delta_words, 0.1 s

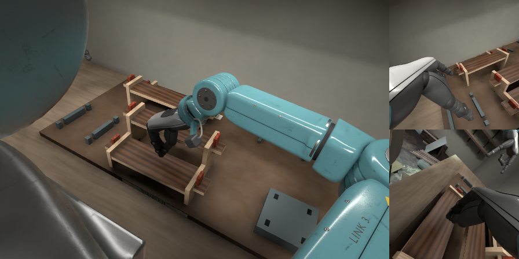R -41 428 408, 0 100 0, -88 0 47, 0, tips 13 50 122, 21 49 125, 4 49 124. L -300 310 598, 41 89 -22, -46 -1 -89, 67, tips 15 9 124, 15 -102 125, 6 -43 74. Camera 547, 5 65 76, 100 -8 0

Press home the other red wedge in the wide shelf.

R right 48 near 24 tipaway 0t502504498i500495498m500498500 L right 0t500500500i500500500m499500500
